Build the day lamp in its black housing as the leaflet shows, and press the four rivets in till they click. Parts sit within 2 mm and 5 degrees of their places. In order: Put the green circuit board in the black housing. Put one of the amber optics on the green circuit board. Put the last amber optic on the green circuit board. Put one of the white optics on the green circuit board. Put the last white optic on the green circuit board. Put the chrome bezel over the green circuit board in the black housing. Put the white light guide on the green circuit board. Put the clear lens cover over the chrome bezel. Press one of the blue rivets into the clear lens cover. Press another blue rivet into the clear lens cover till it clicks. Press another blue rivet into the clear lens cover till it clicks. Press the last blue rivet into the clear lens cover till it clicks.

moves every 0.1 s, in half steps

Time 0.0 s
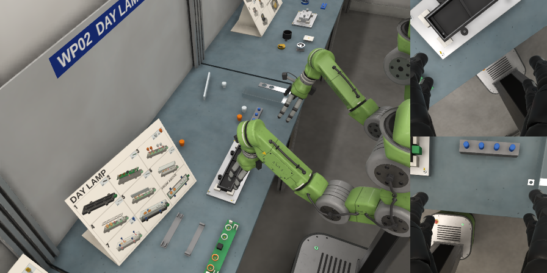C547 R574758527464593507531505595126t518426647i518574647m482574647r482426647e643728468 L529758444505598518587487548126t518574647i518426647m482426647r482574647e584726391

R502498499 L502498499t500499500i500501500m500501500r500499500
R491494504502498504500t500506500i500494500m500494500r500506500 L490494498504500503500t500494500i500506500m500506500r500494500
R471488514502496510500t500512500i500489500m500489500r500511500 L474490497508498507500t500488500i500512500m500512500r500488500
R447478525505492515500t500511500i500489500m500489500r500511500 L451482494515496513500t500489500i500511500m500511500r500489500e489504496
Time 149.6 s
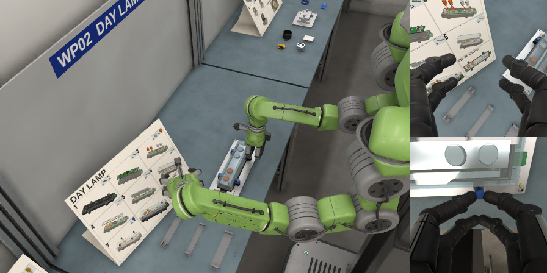C547 R537776481502600503542496591007t518491646i518514646m482506645r482495645e613713465 L470732421481565574597500525060t518538647i518462647m482462646r482538646e556716373

R500502500e491514500
R500504500502500499500e494510501 Le498498501
R503508501
R504512500498500501500
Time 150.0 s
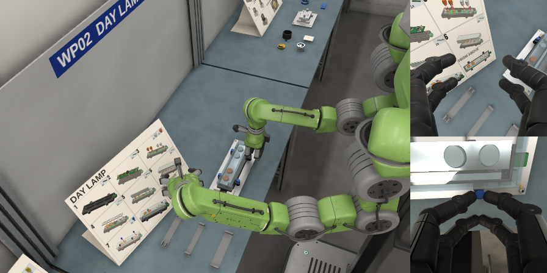C547 R537778481503600505542495591007t518491646i518514646m482506645r482495645e612715465 L470732421481565574597500525060t518538647i518462647m482462646r482538646e556716373

R503512501496500502500
R503512501495500504500
R503510501494500505500
R502510499
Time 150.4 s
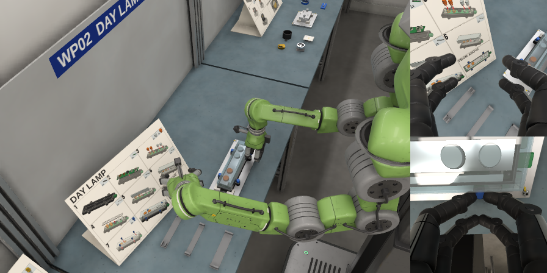C547 R537780481500600501542499591007t518491646i518514646m482506645r482495645e613716465 L470732421481564574597500525060t518538647i518462647m482462646r482538646e556716373

R502510499
hold
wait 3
R502500499t500507497i500489496m500491496r500509496
Rt500502499i500496499m500497499r500503499
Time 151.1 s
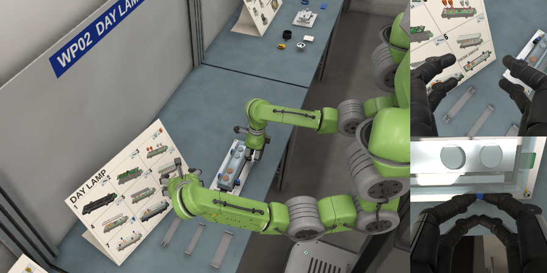C547 R537781481500600501542499591008t518490646i518514646m482506646r482494646e613717465 L470732421481564574597500525060t518538647i518462647m482462646r482538646e556716373

Rt500499500i500501500m500501500r500499500
Rt500499500i500501500m500501500r500499500
Rt500498500i500502500m500502500r500498500
Rt500498500i500502500m500502500r500498500
R503498501t500494500i500505500m500507500r500493500
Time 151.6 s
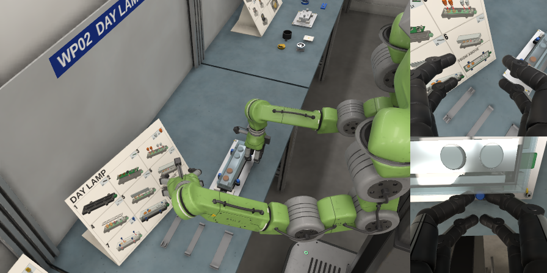C547 R537781481500600501542499591013t518487646i518517646m482509646r482491646e613717465 L470732421481564574597500525060t518538647i518462647m482462646r482538646e556716373

Rt500494500i500507500m500510500r500490500
Rt500495500i500504500
Ri500501500
R502496499i500498500
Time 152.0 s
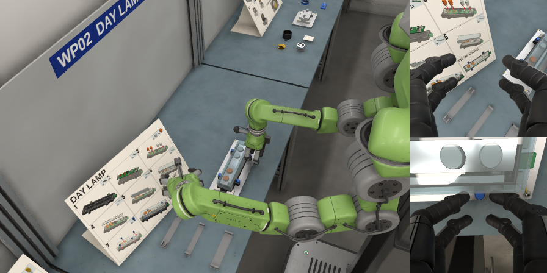C547 R537781481500600501542499591024t518482646i518521646m482518646r482482646e613717465 L470732421481564574597500525060t518538647i518462647m482462646r482538646e556716373

R502482499i500497500r500498500
R504466500t500496500i500501500m500504500r500495500
R513444500t500491500i500508500m500510500r500490500
R528432498t500487500i500513500m500514500r500486500
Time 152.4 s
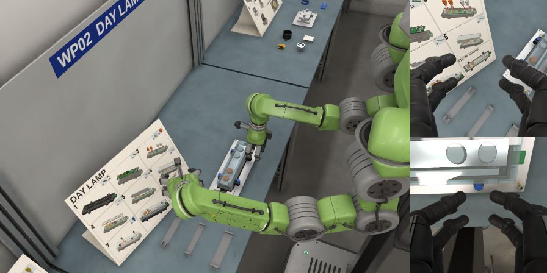C547 R539772481500600501542500591033t518475646i518524646m482524646r482475646e614714465 L470732421481564574597500525060t518538647i518462647m482462646r482538646e556716373

R553436495t500490500
R577446495
R592458494
R594468494
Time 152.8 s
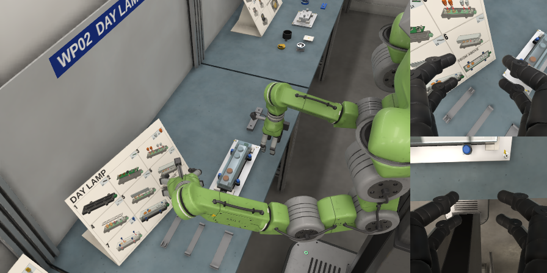C547 R554762480499600501542500591049t518467646i518533646m482533646r482467646e627713463 L470732421481564574597500525060t518538647i518462647m482462646r482538646e556716373

R592474494
R586476495
R571480496
R551486496
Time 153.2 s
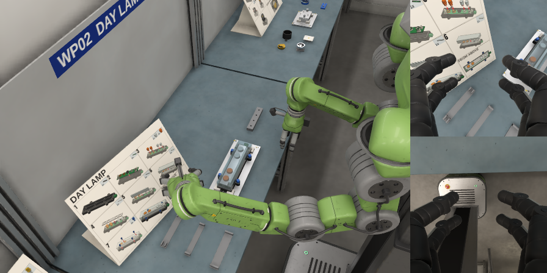C547 R570757479499600501542500591050t518467646i518533646m482533646r482467646e642713459 L470732421481564574597500525060t518538647i518462647m482462646r482538646e555716373

R528494498
hold
hold
R503500501
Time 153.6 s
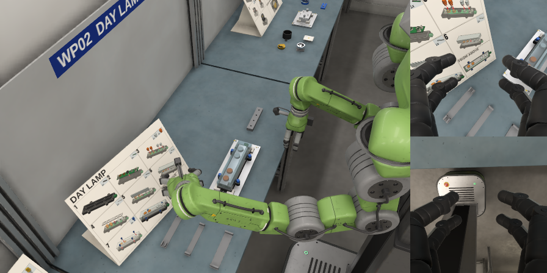C547 R572757479500600501542499591050t518467646i518533646m482533646r482467646e644715458 L470732421481565574597500525060t518538647i518462647m482462646r482538646e555716373

hold
hold
hold
hold
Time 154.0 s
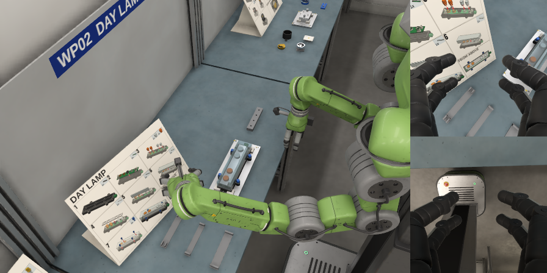C547 R572757479500600501542499591050t518467646i518533646m482533646r482467646e643715458 L470732421481564574597500525060t518538647i518462647m482462646r482538646e556716373

hold
hold
hold
hold
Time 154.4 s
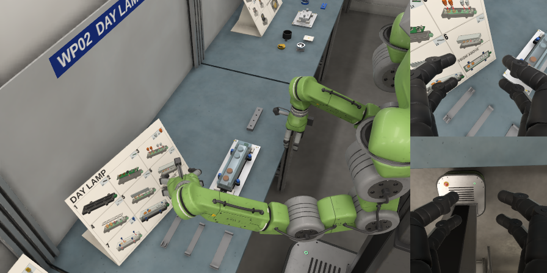C547 R572757479500600501542499591050t518467646i518533646m482533646r482467646e643715458 L470732421481565574597500525060t518538647i518462647m482462646r482538646e555716373

done
